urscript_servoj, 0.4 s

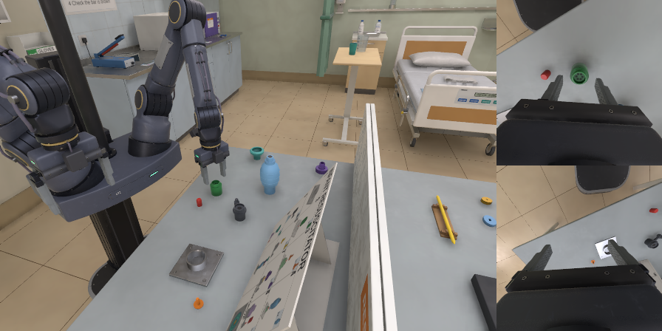R joints -8 7 0 108 -21 69 17, 383 -227 265, 0 0 -100, 0 100 0, 110. L joints -12 32 -8 124 -32 30 22, 368 177 72, 0 0 -100, 20 98 0, 62. Torso joints 533. Base. Camera 967 -387 625, -53 66 -53, 80 60 -3
servoj([-0.1353, 0.1276, 0.0077, 1.8864, -0.3725, 1.2046, 0.2913]) # right
rq_move(0) # right
servoj([-0.2054, 0.5596, -0.1412, 2.1603, -0.5646, 0.5238, 0.3906]) # left
rq_move(110) # left
set_torso([0.533])
set_base([0.000, 0.000, 0.0000])

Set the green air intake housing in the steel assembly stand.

servoj([-0.2055, 0.6141, -0.1624, 2.1565, -0.5849, 0.4703, 0.4083]) # left
